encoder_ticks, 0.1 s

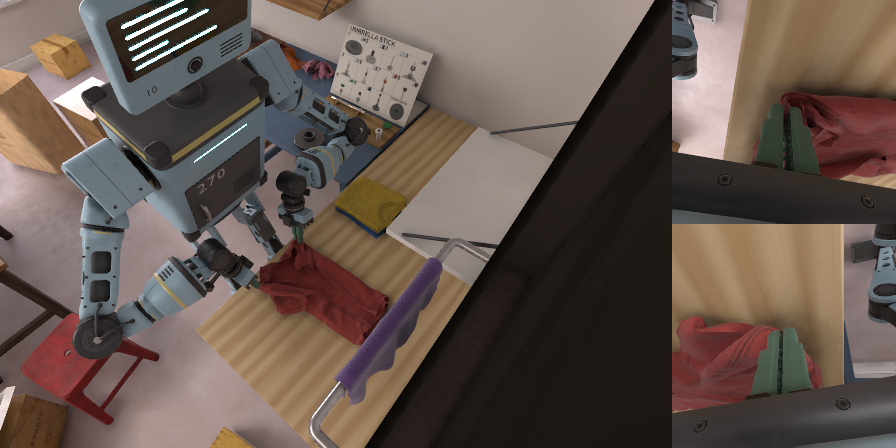R joints 52 49 -83 138 -149 77 -3, 262 -129 825, 19 24 -95, -98 2 -20, 1. L joints 51 38 -83 136 -153 85 4, 254 78 824, 21 -24 -95, 98 9 19, 4. Torso joints 482. Base. Camera 813 -345 1854, -39 43 -81, 77 63 -4
2644,2608,1106,3623,358,2929,2010,1,2625,2485,1100,3597,309,3018,2091,4,482,0,0,2048

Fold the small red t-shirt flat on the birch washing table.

2635,2611,1101,3616,340,2916,2008,0,2616,2487,1092,3591,288,3008,2090,2,481,0,0,2048
